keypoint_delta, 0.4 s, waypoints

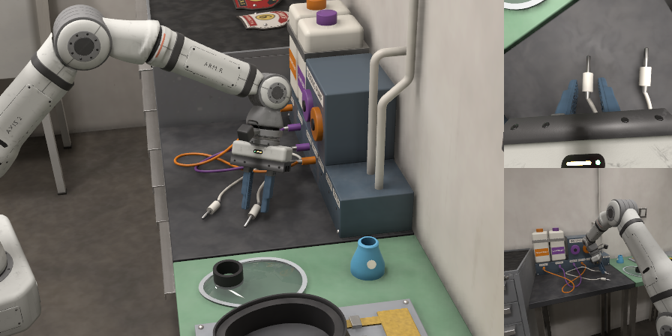R -28 852 1400, -16 91 -38, -93 -1 36, 29. Base. Camera 1677, -2 48 88, 100 4 0

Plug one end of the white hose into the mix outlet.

R499510497500500500500500500 B500500500
